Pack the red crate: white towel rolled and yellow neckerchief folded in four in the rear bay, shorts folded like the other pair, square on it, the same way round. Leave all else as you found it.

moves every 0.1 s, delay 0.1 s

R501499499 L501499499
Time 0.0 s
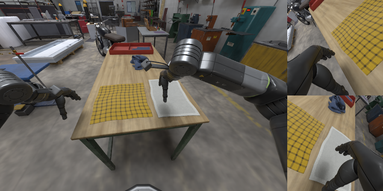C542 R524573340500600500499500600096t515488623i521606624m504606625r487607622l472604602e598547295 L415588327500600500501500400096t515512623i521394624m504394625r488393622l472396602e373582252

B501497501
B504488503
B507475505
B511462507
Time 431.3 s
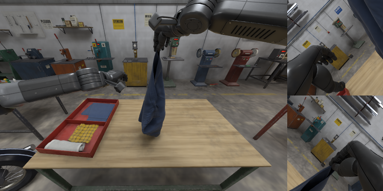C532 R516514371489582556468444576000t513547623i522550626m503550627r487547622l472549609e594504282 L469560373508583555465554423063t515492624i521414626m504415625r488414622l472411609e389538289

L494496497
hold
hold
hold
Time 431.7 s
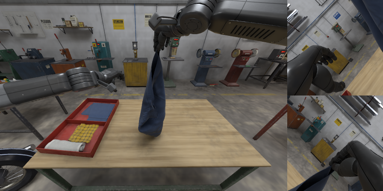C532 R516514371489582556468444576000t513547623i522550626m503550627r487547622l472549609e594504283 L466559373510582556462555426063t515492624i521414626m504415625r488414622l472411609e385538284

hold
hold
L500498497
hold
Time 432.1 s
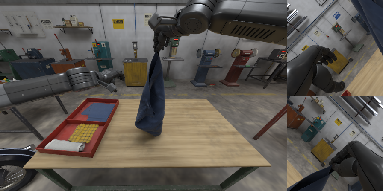C532 R516514371489582556468444576000t513547623i522550626m503550627r487547622l472549609e595504283 L466559372510582556462555426063t515492624i521414626m504415625r488414622l472411609e385538284

hold
hold
L501499499
hold
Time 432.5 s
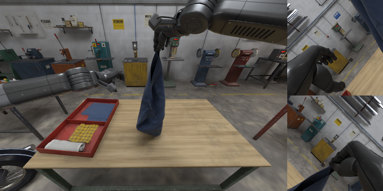C532 R516514371489582556468444576000t513547623i522550626m503550627r487547622l472549609e594504283 L466559372510582556462555426063t515492624i521414626m504415625r488414622l472411609e385538284

hold
hold
hold
hold
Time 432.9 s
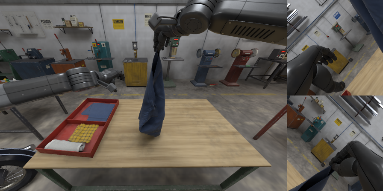C532 R516514371489582556468444576000t513547623i522550626m503550627r487547622l472549609e595504283 L466559372510582556462555426063t515492624i521414626m504415625r488414622l472411609e385538284

hold
hold
hold
hold
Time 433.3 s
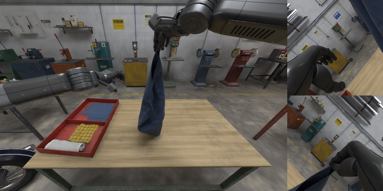C532 R516514371489582556468444576000t513547623i522550626m503550627r487547622l472549609e595504283 L466559372510582556462555426063t515492624i521414626m504415625r488414622l472411609e385538284

hold
hold
hold
hold
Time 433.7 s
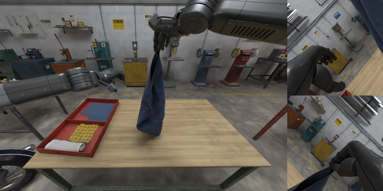C532 R516514371489582556468444576000t513547623i522550626m503550627r487547622l472549609e594504283 L466559372510582556462555426063t515492624i521414626m504415625r488414622l472411609e385538284

hold
hold
hold
hold
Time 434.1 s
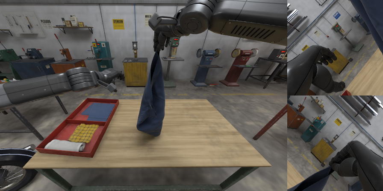C532 R516514371489582556468444576000t513547623i522550626m503550627r487547622l472549609e594504283 L466559372510582556462555426063t515492624i521414626m504415625r488414622l472411609e385538284

hold
hold
hold
hold
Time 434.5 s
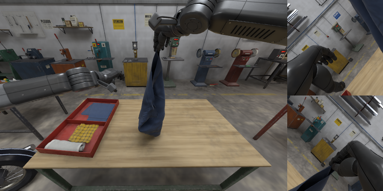C532 R516514371489582556468444576000t513547623i522550626m503550627r487547622l472549609e595504283 L466559372510582556462555426063t515492624i521414626m504415625r488414622l472411609e385538284

hold
hold
hold
hold
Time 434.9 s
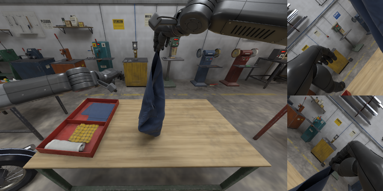C532 R516514371489582556468444576000t513547623i522550626m503550627r487547622l472549609e594504283 L466559372510582556462555426063t515492624i521414626m504415625r488414622l472411609e385538284

hold
hold
hold
hold
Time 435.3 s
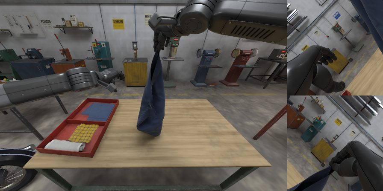C532 R516514371489582556468444576000t513547623i522550626m503550627r487547622l472549609e594504283 L466559372510582556462555426063t515492624i521414626m504415625r488414622l472411609e385538284

hold
hold
hold
hold
hold
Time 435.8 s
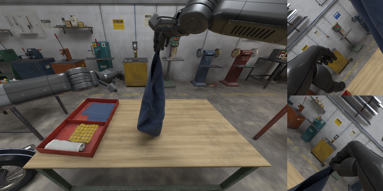C532 R516514371489582556468444576000t513547623i522550626m503550627r487547622l472549609e594504283 L466559372510582556462555426063t515492624i521414626m504415625r488414622l472411609e385538284

hold
hold
hold
hold
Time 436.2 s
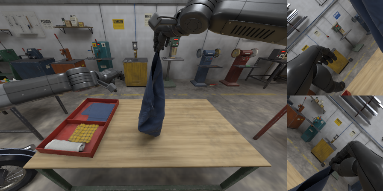C532 R516514371489582556468444576000t513547623i522550626m503550627r487547622l472549609e594504283 L466559372510582556462555426063t515492624i521414626m504415625r488414622l472411609e385538284

hold
hold
hold
hold
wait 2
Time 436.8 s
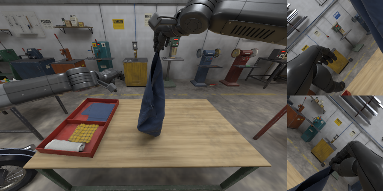C532 R516514371489582556468444576000t513547623i522550626m503550627r487547622l472549609e594504283 L466559372510582556462555426063t515492624i521414626m504415625r488414622l472411609e385538284

hold
hold
R499498501500505504500 L498504496501504504500t500498500i500501500m500502500r500502500l500503500
R497497504501511508500 L495510493502508507500t500495500i500504500m500505500r500505500l500506500
R494496505501514510500 L493513491502511508500i500504500r500505500
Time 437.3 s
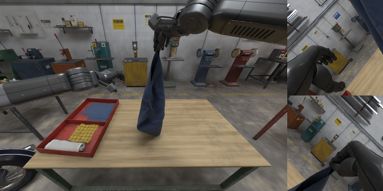C532 R516514371489582556471443577000t513547623i522550626m503550627r487547622l472549609e594504283 L466560372509582556460555427062t515491624i521414626m504415625r488414622l472413609e384538284

R493496505501513510500 L492514491502511508500t500495500i500504500m500505500r500505500l500504500
R494496505501513510500 L493513491503511508500t500496500i500505500r500504500
R496497505501514510500 L494513492502511508500t501492499l500502500
R496496505501514511500m503485491e481494503 L495513492502511508500t500499500i500502500m500501500
